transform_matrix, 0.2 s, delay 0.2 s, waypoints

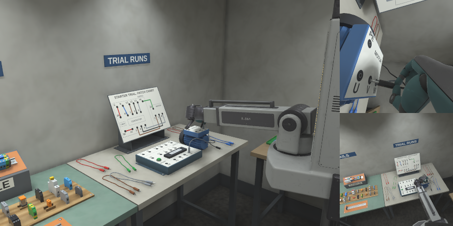R 562 -352 174, -46 -65 -61, 69 -69 21, 0, tips 17 40 103, 20 52 103, 7 33 76, -8 30 69, -17 31 61. Base. Camera 69 1204 667, 41 -88 -26, -91 -42 -1
matrix: 0.559 0.687 -0.464 0.562 0.316 -0.694 -0.647 -0.352 -0.767 0.215 -0.605 0.174; gripper: 0.000; thumb: 0.017 0.040 0.103; index: 0.020 0.052 0.103; middle: 0.007 0.033 0.076; ring: -0.008 0.030 0.069; little: -0.017 0.031 0.061
base: 0.000 0.000 0.000

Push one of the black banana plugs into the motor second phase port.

matrix: 0.574 0.683 -0.452 0.564 0.333 -0.699 -0.633 -0.349 -0.748 0.212 -0.628 0.172; thumb: 0.018 0.043 0.102; index: 0.021 0.049 0.100; middle: 0.007 0.033 0.077; ring: -0.009 0.029 0.067; little: -0.016 0.031 0.062
base: -0.001 0.001 0.000
